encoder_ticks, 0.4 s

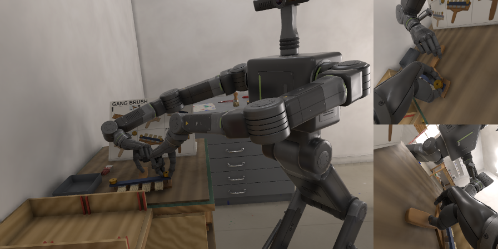R joints 72 42 -85 41 136 -107 -144, 465 -311 45, 1 47 -88, -72 61 32, 19, tips 15 23 124, 15 71 125, 6 43 74, -10 40 66, -22 39 60. L joints 82 1 -96 81 67 -48 25, 443 -185 60, 0 0 -100, -47 88 0, 18, tips 14 -31 124, 25 -64 126, 6 -63 125, -10 -40 57, -21 -40 52. Torso joints 329. Base. Camera 822 660 473, -48 -84 -25, -85 52 -10
2872,2531,1084,2519,3601,828,411,19,15,23,124,15,71,125,6,43,74,-10,40,66,-22,39,60,2984,2057,954,2967,2808,1501,2337,18,14,-31,124,25,-64,126,6,-63,125,-10,-40,57,-21,-40,52,329,0,0,2048

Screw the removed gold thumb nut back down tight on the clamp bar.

2866,2524,1082,2506,3600,826,407,32,18,10,125,15,71,125,6,43,74,-10,41,66,-21,39,60,2944,2023,1030,2790,3175,1436,1645,3,16,-44,121,23,-53,123,6,-57,122,-10,-42,56,-21,-41,51,330,0,0,2048
